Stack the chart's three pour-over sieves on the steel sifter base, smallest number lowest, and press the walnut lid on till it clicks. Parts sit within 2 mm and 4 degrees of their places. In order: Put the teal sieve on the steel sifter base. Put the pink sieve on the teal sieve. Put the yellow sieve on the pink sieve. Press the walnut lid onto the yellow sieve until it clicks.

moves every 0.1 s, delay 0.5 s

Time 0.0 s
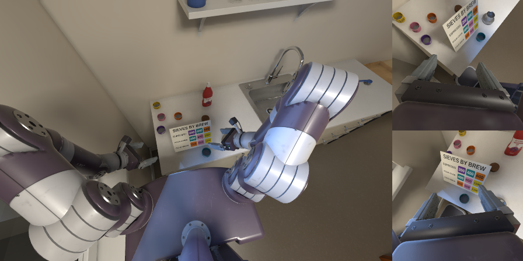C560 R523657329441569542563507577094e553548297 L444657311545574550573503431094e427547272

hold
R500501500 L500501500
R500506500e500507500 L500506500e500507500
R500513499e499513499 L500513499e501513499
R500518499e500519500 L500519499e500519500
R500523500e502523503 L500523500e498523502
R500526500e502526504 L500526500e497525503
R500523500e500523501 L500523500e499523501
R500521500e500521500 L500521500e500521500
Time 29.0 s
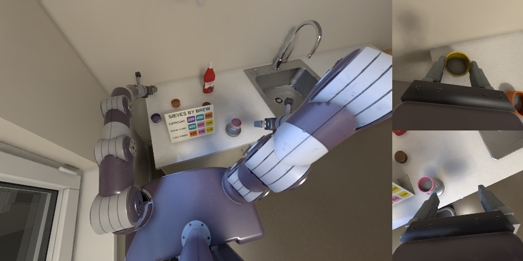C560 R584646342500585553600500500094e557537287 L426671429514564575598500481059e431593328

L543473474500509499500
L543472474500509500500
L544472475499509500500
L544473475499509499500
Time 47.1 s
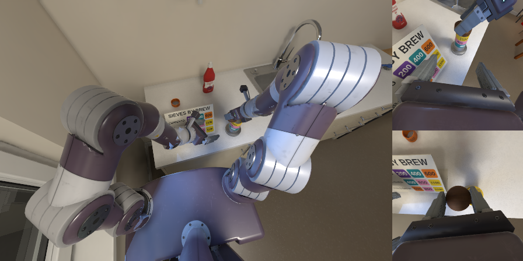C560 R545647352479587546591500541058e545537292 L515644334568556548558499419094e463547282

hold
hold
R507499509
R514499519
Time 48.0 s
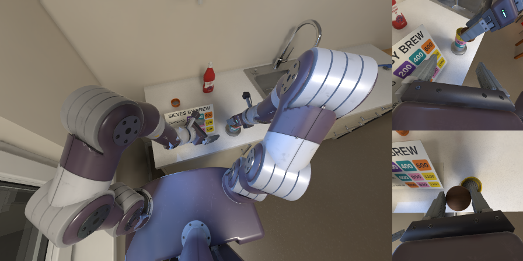C560 R549650353481587545592500539058e548539296 L515643334568556548558499419094e463547282

R499507498
R499507499
R500507500
R500506499
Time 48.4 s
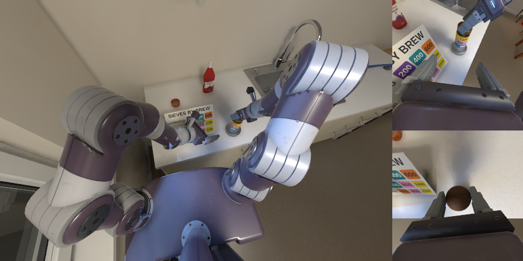C560 R554653359481587545592500539058e551542301 L515644334568556548558499419094e463547282

hold
L500500501
hold
hold
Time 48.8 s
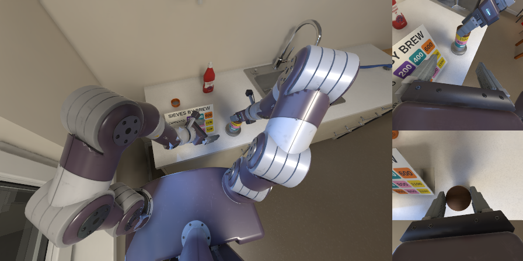C560 R554656359481587546592500539058e552544303 L515644334568556548558499419094e463547282

R499503499
R499500499499500500536
hold
hold
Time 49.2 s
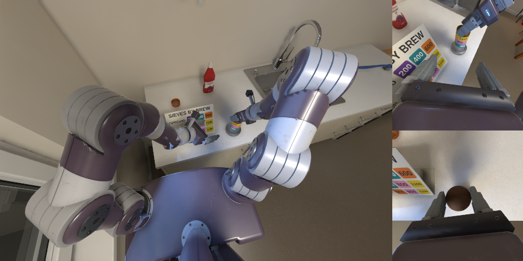C560 R554656360481587546592500539058e552544303 L515644334568556548558499419094e463548283

hold
hold
hold
hold
R504493489
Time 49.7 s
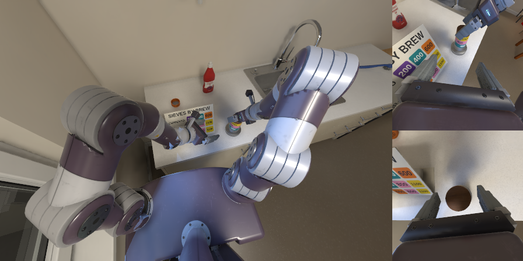C560 R553656359480587545592500539094e551544302 L515644334568556548558499419094e463547282

R509486477
R513479467
R516476461
R517475458499500499500
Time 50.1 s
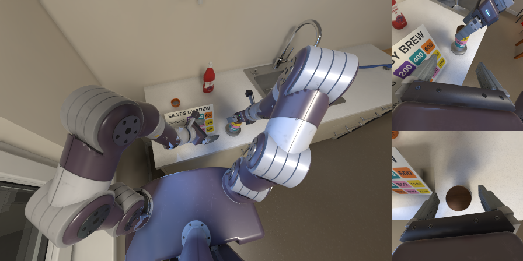C560 R553656359481587545592500539094e552544302 L515644334568556548558499419094e463547282

R515477459
R512482468
R509487477
R504493488
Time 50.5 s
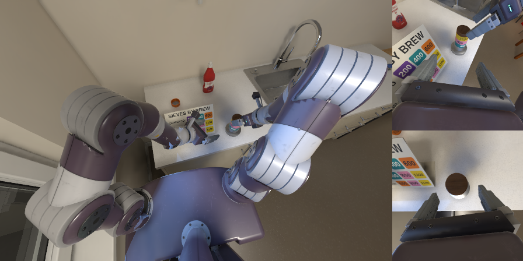C560 R559647346480586546592500539094e551537290 L515644334568556548558499419094e463547282

R501498496
hold
hold
hold
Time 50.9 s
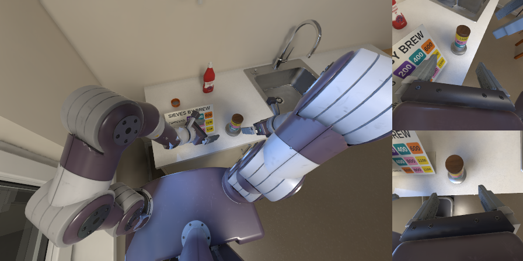C560 R565639333481586546592500539094e545532278 L515644334568556548558499419094e463547282

hold
hold
hold
hold
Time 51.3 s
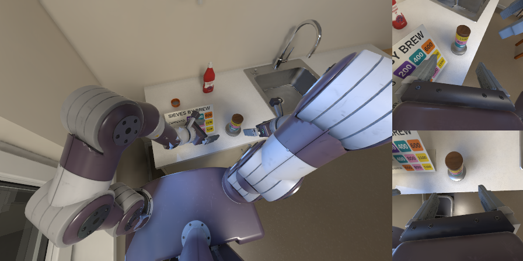C560 R565638332481587546592500539094e545532278 L515644334568556548558499419094e463547282

hold
hold
hold
hold
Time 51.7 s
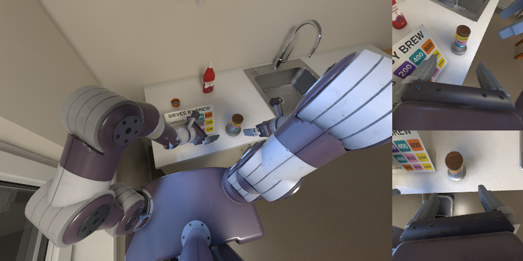C560 R565638332481587546592500539094e545532278 L515644334568556548558499419094e463547282

hold
hold
hold
